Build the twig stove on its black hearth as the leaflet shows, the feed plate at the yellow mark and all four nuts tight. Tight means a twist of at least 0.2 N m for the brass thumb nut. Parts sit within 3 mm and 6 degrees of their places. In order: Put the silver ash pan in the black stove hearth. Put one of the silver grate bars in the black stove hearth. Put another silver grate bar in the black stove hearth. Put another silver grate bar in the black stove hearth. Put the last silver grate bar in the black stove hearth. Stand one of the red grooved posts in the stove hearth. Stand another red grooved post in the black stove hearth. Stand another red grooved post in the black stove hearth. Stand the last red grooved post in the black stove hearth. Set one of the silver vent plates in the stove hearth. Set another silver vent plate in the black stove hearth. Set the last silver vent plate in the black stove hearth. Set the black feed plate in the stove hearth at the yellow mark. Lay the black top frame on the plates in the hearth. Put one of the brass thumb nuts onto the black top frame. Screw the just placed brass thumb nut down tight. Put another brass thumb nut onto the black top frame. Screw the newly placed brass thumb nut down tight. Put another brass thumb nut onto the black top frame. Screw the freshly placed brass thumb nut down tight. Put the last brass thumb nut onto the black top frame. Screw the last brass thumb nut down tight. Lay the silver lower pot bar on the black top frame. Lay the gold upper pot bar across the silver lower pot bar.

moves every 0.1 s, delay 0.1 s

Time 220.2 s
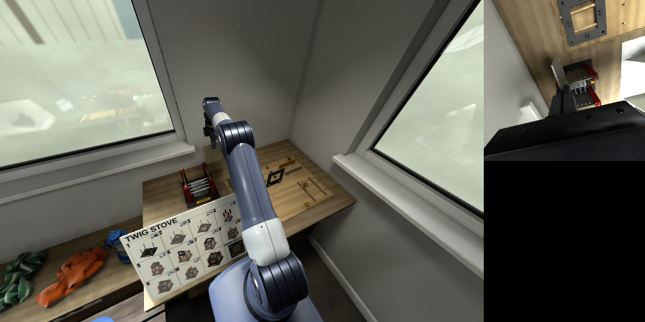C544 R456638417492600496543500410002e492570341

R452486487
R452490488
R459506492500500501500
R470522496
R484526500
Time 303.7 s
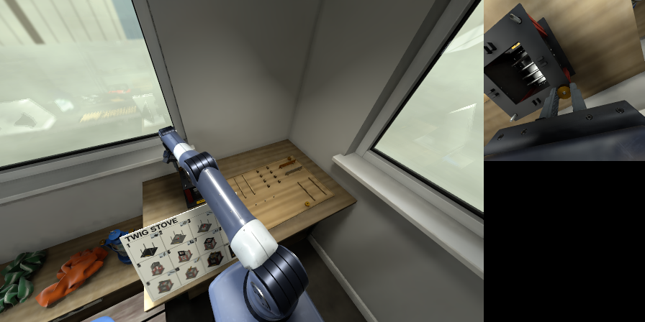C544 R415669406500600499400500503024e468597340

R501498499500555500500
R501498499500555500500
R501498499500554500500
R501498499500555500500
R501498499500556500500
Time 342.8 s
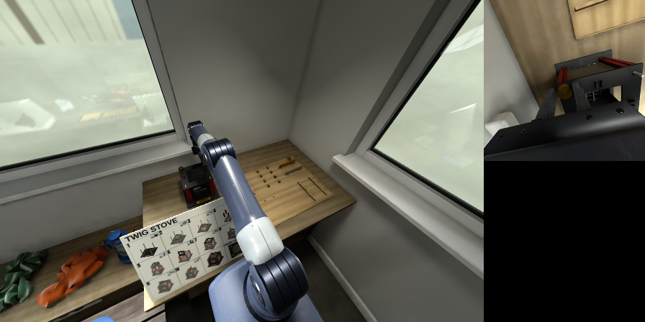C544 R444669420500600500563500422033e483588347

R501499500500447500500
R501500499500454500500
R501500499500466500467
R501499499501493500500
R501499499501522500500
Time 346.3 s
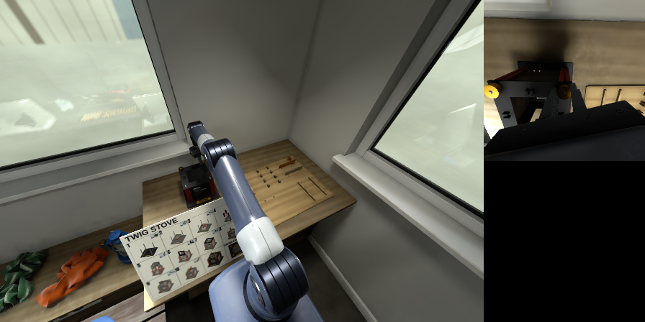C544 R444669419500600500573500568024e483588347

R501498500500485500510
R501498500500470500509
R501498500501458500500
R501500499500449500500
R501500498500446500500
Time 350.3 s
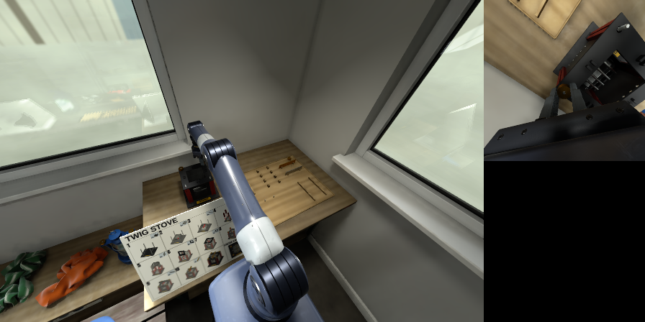C544 R444669420500600500466500406024e483588347

R501499500500552500500
R501499500501552500500
R501499500501552500500
R501499500501552500500
R501499500501553500500
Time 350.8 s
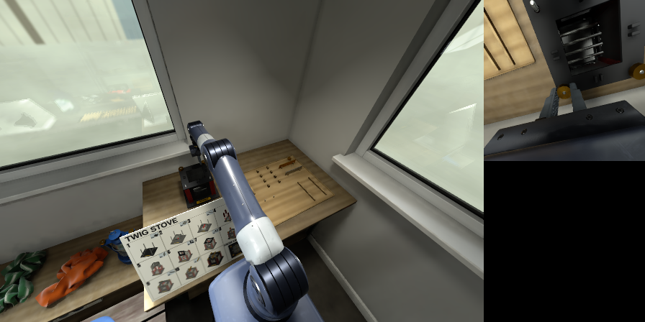C544 R444669420500600500405500468024e483588347

R501499500501553500500
R501499499500548500500
R501499499500545500500
R501498500501537500500
R501498500501531500500
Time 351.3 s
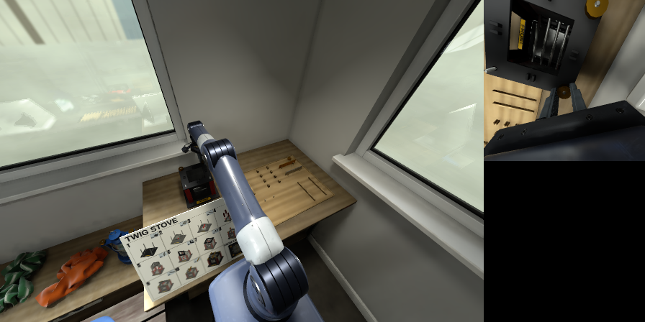C544 R444669420501600500418501557024e483588347

R500498500501525500500
R500498500500519500500
R500498500500511501500
hold
hold
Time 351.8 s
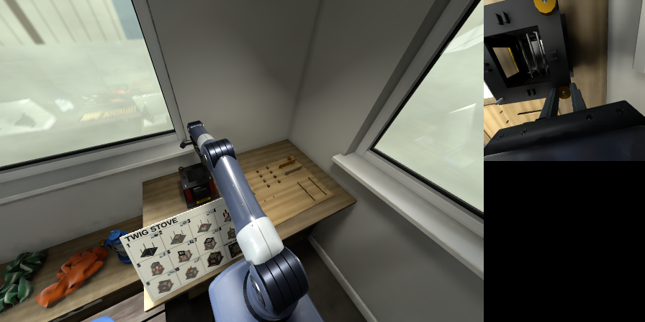C544 R444669420500600499449501586024e483588347

R500498500501512500500
R500498500501525500500
R500498500501529500500
R500498500501527500500
R500498500501517500500
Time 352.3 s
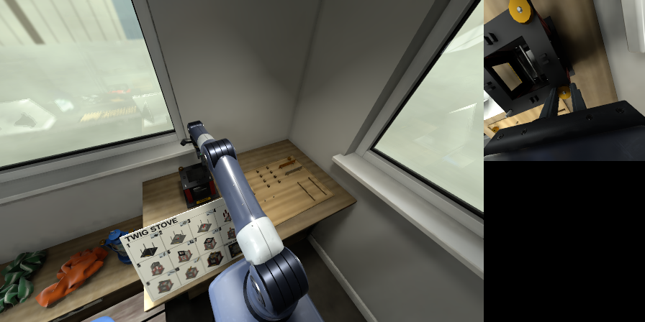C544 R444669419501600500481501598024e483588347

R500498500501506500500
hold
hold
R500498500501510500500
R500498500501519501500
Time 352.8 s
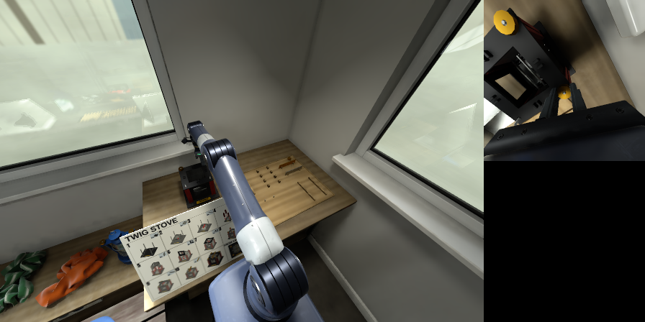C544 R444669419501600500493501600024e483588347

R500498500501521501500
R500498500500521500500
R500498500500514500500
hold
hold
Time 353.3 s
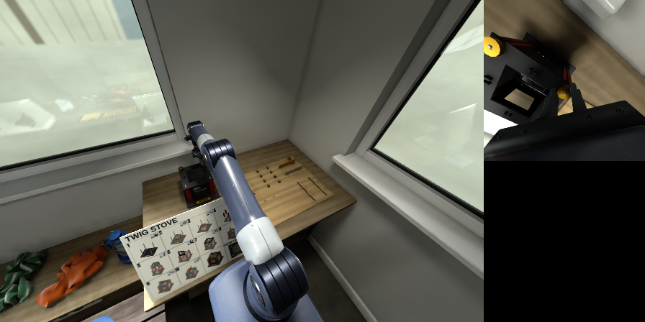C544 R444669419501600499523501597025e483588347

R501498500501514500500
R501498500501524500500
R501499500500518500500
hold
hold
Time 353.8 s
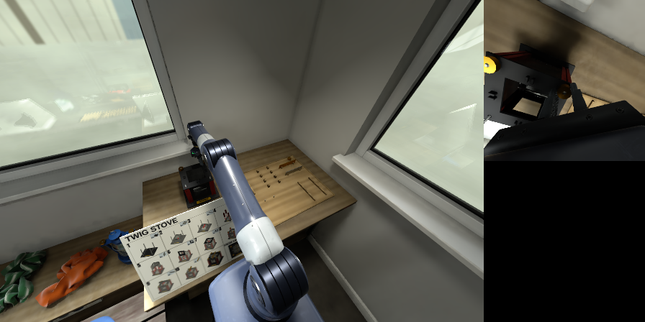C544 R444669420501600499546500589026e483589347

R501499500501486500510
R501499500501470500507
R502499499500459500500
R501499499499453500500
R501499499500450500500
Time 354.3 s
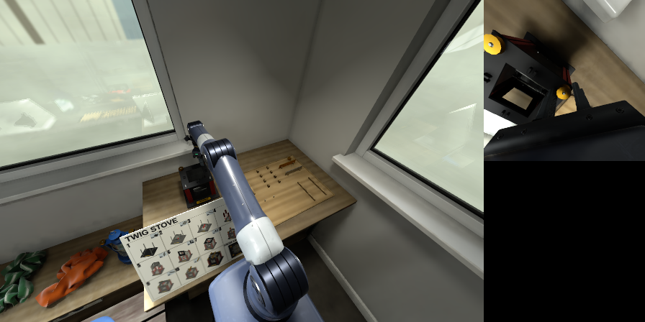C544 R444669420501600500499500600033e483588347

R501500499500451500500
R501499499500449500500
R500499499500451500500
R501499499500450500500
R501499499500450500500
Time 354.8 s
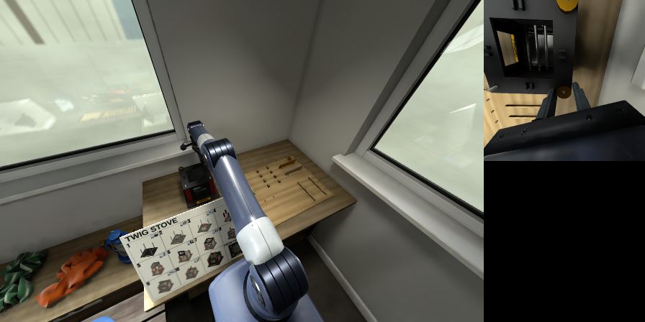C544 R444669420500600500419500558033e483588347

R501499499500450500500
R501499499500451500500
R501499499500449500500
R501499500500449500500
R501499500500449499500
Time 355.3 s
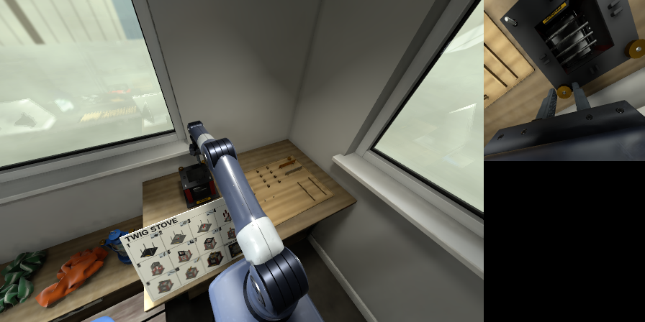C544 R444669420500600500403500477033e483587347

R501499499500449499500
R500499499500450500500
R501499499500450500500
R501499499500450500500
R501499499500449500500
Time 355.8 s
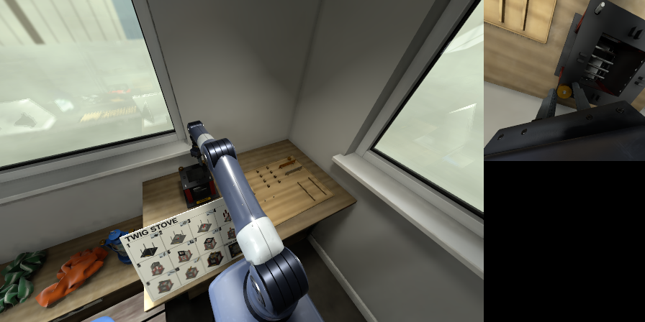C544 R444669420500600500471500404033e483588347

R501499500500449500500
R501499500500450500500
R501499499500451500500
R501499499500450500500
R501499499500456500500
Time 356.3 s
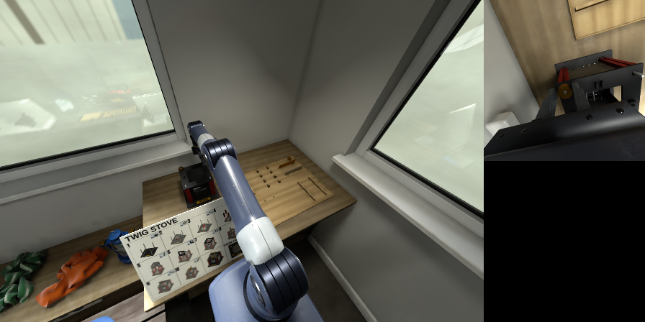C544 R444669420500600500554500416033e483588347

R501500499500467500467
R501500499500491500500
R500499499500514500500
R500499500501525500500
R500499500501525500500
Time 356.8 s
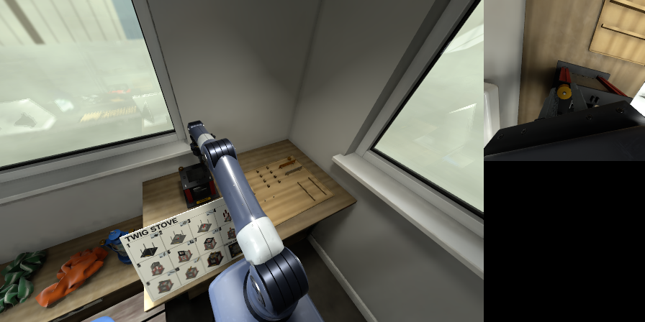C544 R444669420500600499581500441026e483588347

R500499499500516500500
hold
hold
R500499500500514500500
R500499500500529501500
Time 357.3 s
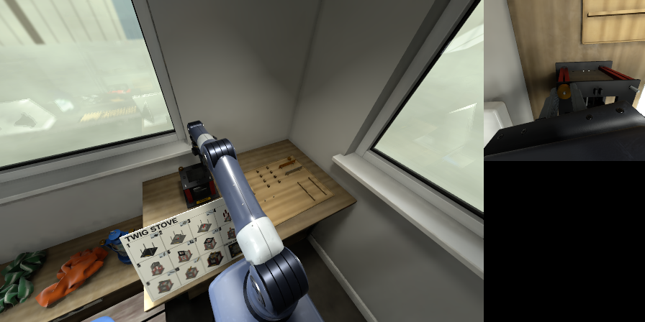C544 R444669420501600500562499422025e482589347

R500499500501539501500
R500499500501545500500
R500499500500546500500
R501499500500546500500
R502499500501542500500
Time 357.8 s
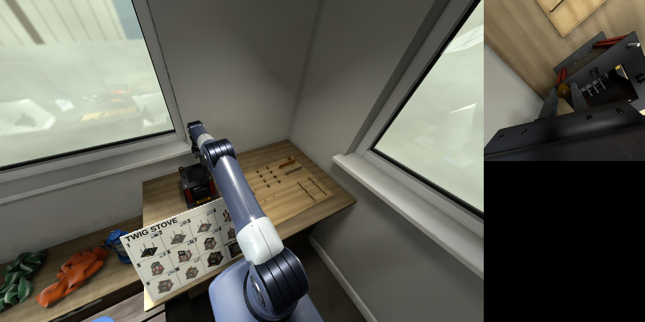C544 R444669420501600500492500400026e483589347

R501499500501535500500
R501499500500520501500
hold
R502499499500502500500
hold
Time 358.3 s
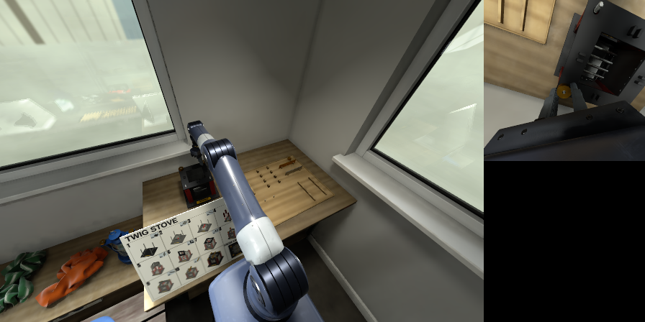C544 R444669420500600500453500412026e483588347

hold
R501499499500511500500
R501499499500522500500
R501499500500526500500
R501499500500525500500
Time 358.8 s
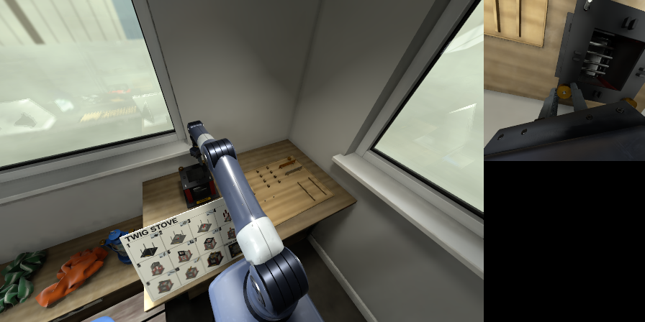C544 R444669420500600500435500424026e483588347

R501499500501515500500
R501499499501505500500
R501499499500501500500
hold
hold
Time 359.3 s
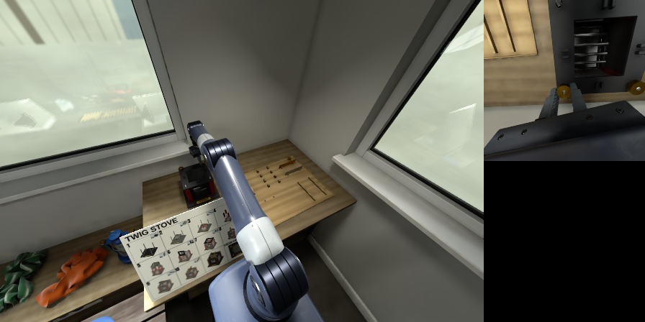C544 R444669420500600500421500438025e483588347

R501499499500514500500
R501499499500529500500
R501499499500537500500
R501499499500543500500
R501499499501546501500
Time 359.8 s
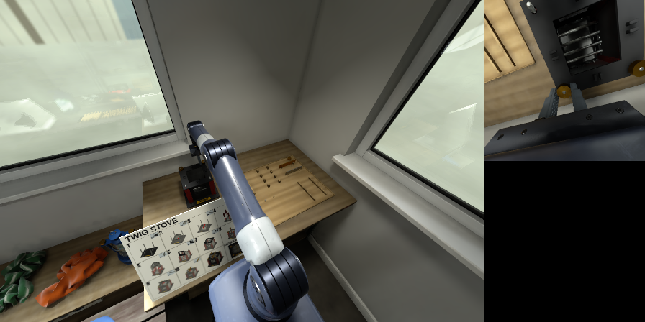C544 R444669420501600500403501477027e483588347

R501499500501545501500
R501499500500540500500
R500499499500533500500
R500499499500521500500
hold
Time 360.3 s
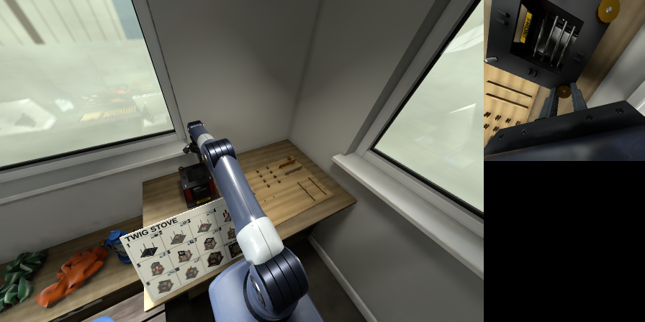C544 R444669420501600500412501548026e483588347

hold
R500499500500510501500
R500499500500520501500
R500499499501523500500
R500499499501521500500
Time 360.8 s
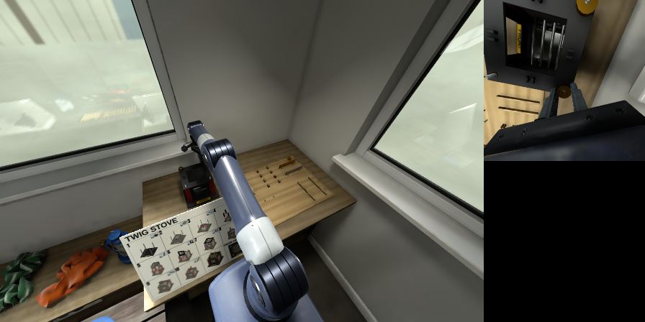C544 R444669420500600499421501562026e483588347

R500499499500513500500
hold
hold
R500499500500514501500
R500499500501530501500
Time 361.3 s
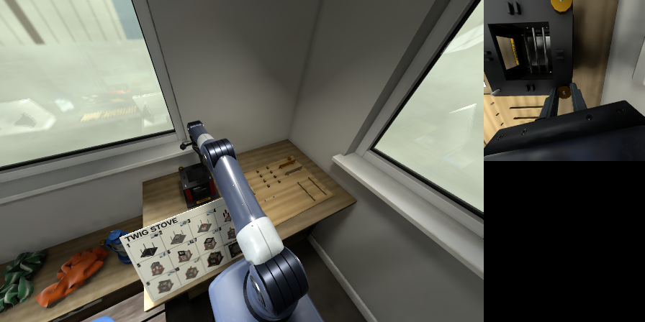C544 R444669419501600500438501578025e483588347

R501499500501538500500
R500499500500544500500
R500499500500546500500
R501499500501545500500
R501499500501540500500
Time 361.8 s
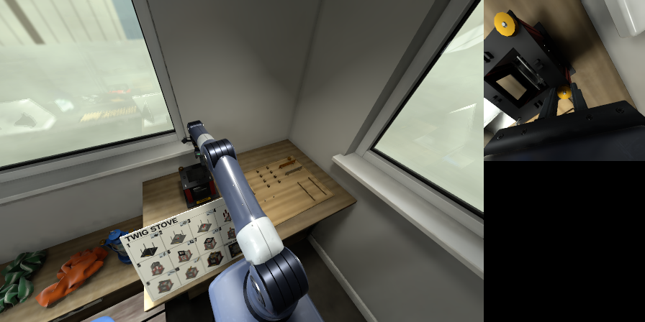C544 R444669420501600499509500600026e483588347

R501500500501535501500
R501500500500520501500
R502499499500508500500
hold
hold
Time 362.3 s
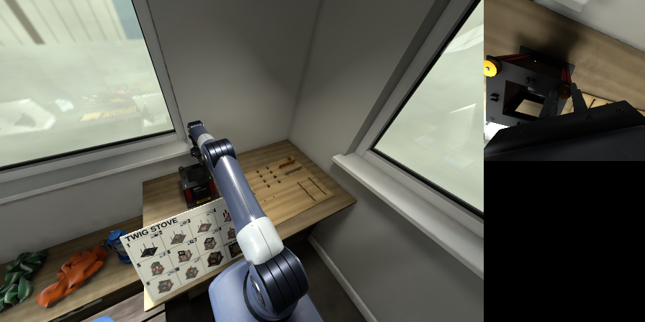C544 R444669420500600500548500588026e483588347

R501499500500509500500
R501499500500517500500
R501499500500520500500
R501499499500519500500
R501499499501512500500
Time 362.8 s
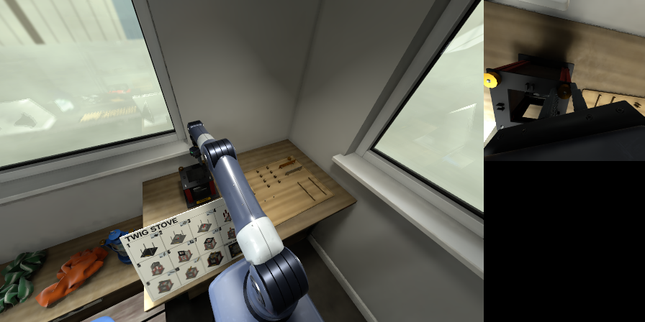C544 R444669420500600499567500574026e483588347

R501499499501504500500
R501499500500501500500
hold
hold
R501500500500485500510
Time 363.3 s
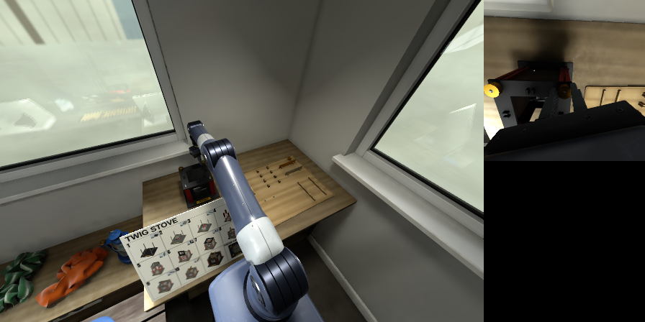C544 R444669420500600500572500569026e483588347

R501500500500469500508
R501499499500458500500
R501499499500449500500
R501499499500447500500
R501499499500446500500
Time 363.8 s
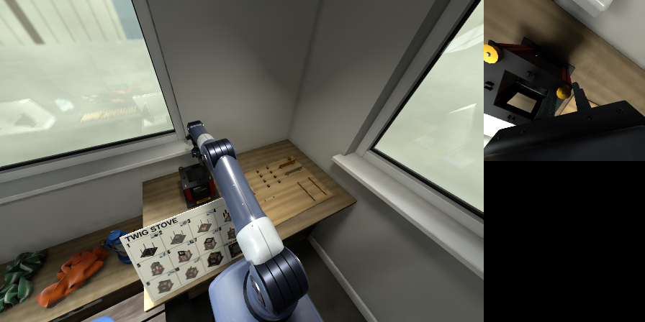C544 R444669420501600500520500598034e483588347

R501499499500445500500
R501499499500446500500
R501499499500446500500
R501499499499446500500
R501499499499446500500
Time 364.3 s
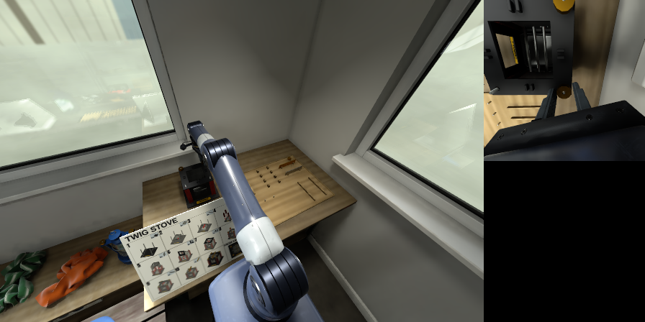C544 R444669420500600500419500559034e483588347

R501499500500446500500
R501499499500445500500
R500499499500445500500
R500499499500445500500
R501499499500445500500
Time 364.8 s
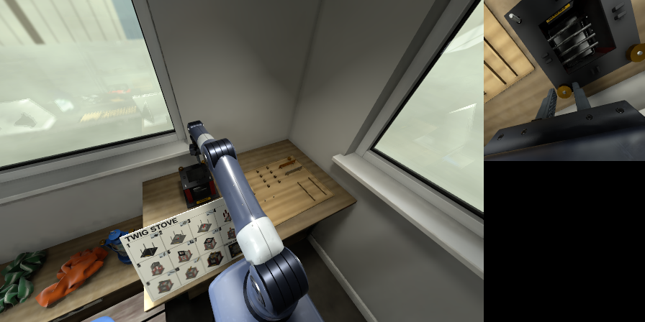C544 R444669420500600500408500461034e483588347

R501499499500446500500
R501499500500445500500
R501499500500445500500
R501500499500445500500
R501500499500445500500
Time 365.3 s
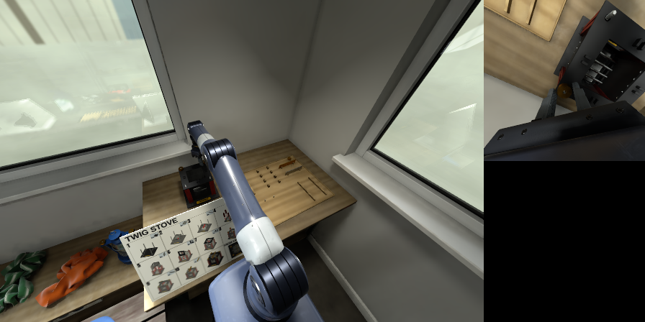C544 R444669420500600500476500403034e483588347

R501499499500445500500
R501499499500444500500
R501499499500446500500
R501499500500446500500
R501499500500447500500
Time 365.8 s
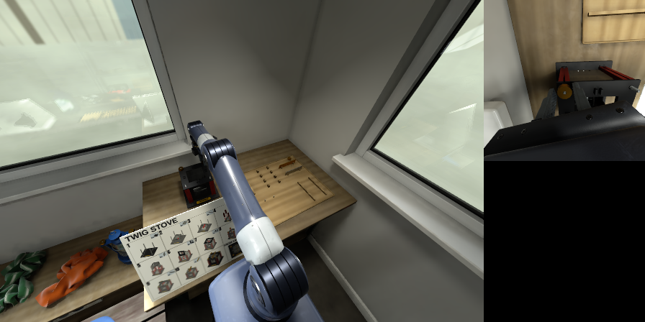C544 R444669420500600500579499438034e483588347

R501499499500454500500
R501499499500466500466
R500499499501495500500
R501500499501521500500
R500499499500537501500
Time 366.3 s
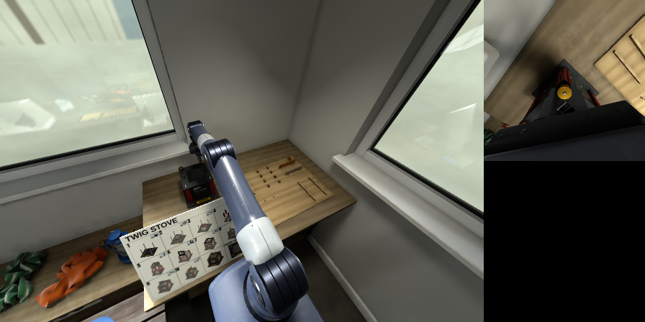C544 R444669420501600500599499488026e483588347

R500499500500543501500
R500499500500545500500
R500499499500544500500
R500499499500541500500
R500499500500534500500
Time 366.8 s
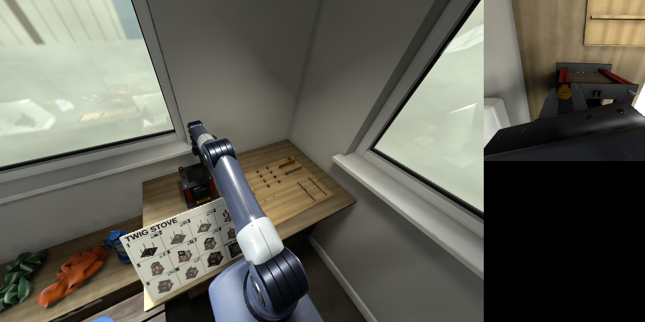C544 R444669420501600500557499418025e483588347

R500499500501521500500
hold
hold
hold
R500499500500500501510
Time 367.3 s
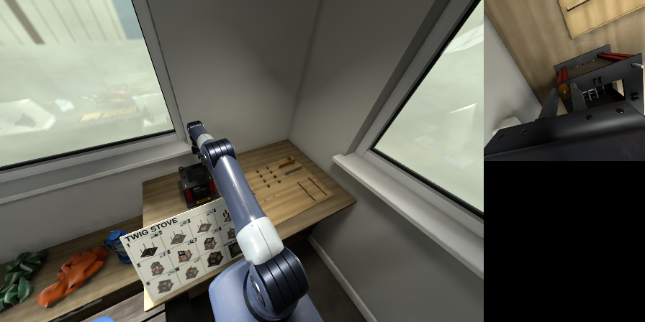C544 R444669420501600500535500406026e482588347

hold
hold
hold
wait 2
R502491499
R502482499500501500500
